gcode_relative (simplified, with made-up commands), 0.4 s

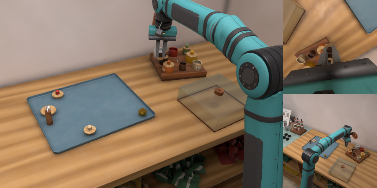R 760 199 135, 0 0 -100, 15 99 0, 15. Base. Camera -353 460 748, 80 -13 -59, -13 -99 4

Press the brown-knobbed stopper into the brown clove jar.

G91 G1 X20.3 Y-72.4 Z-3.7 A0.0 B0.0 C0.0 S0.0
